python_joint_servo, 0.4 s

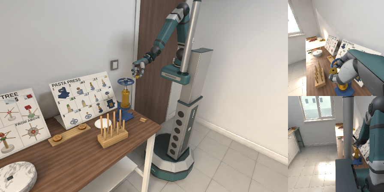R joints -86 14 131 -21 60, 65 544 1192, -48 53 -70, 75 67 -1, 10, tips 15 29 124, 15 64 125, 7 45 64. Torso joints 792. Base. Camera -586 1224 1528, 58 -68 -45, -73 -68 8
arm.servo_j([-1.494, 0.239, 2.287, -0.359, 1.048])
arm.gripper.move(0.010)
arm.move_thumb(0.015, 0.029, 0.124)
arm.move_index(0.015, 0.064, 0.125)
arm.move_middle(0.007, 0.045, 0.064)
torso.move(0.792)
base.move(0.000, 0.000, 0.000)

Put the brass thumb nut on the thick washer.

arm.servo_j([-1.409, 0.226, 2.125, -0.187, 1.045])
arm.gripper.move(0.000)
arm.move_thumb(0.016, 0.042, 0.120)
arm.move_index(0.017, 0.051, 0.121)
arm.move_middle(0.007, 0.045, 0.063)
